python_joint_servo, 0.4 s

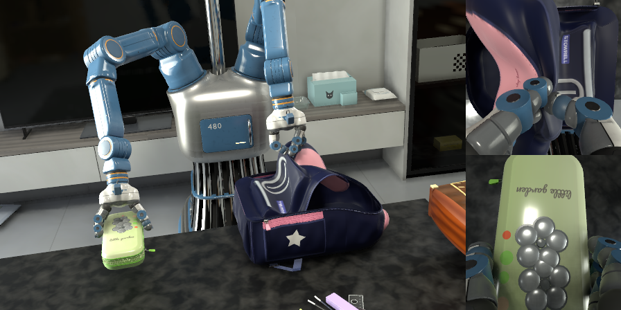R joints 30 69 12 72 86 -8 -40, 659 -331 131, 58 1 -82, 7 -100 4, 109, tips 0 -70 117, 15 58 118, -15 66 119. L joints -19 53 -23 91 -14 24 109, 592 151 270, 29 4 -96, 7 -100 -2, 0, tips 0 12 110, 18 0 115, -15 -13 112. Torso joints 16. Camera 1959 -80 861, -92 5 -39, 9 99 -9
right.servo_j([0.527, 1.210, 0.215, 1.250, 1.498, -0.145, -0.700])
right.gripper.move(0.109)
right.move_thumb(0.000, -0.070, 0.117)
right.move_index(0.015, 0.058, 0.118)
right.move_middle(-0.015, 0.066, 0.119)
left.servo_j([-0.323, 0.919, -0.403, 1.591, -0.236, 0.415, 1.905])
left.gripper.move(0.000)
left.move_thumb(0.000, 0.012, 0.110)
left.move_index(0.018, 0.000, 0.115)
left.move_middle(-0.015, -0.013, 0.112)
torso.move(0.016)

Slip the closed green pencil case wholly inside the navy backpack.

right.servo_j([0.704, 1.236, 0.448, 1.211, 1.761, -0.239, -1.230])
right.gripper.move(0.066)
right.move_thumb(0.000, -0.043, 0.120)
right.move_index(0.016, 0.038, 0.119)
right.move_middle(-0.015, 0.047, 0.121)
left.servo_j([-0.388, 0.909, -0.431, 1.593, -0.240, 0.434, 1.945])
left.move_thumb(0.000, 0.007, 0.107)
left.move_index(0.015, 0.012, 0.107)
left.move_middle(-0.015, -0.012, 0.112)
torso.move(0.019)
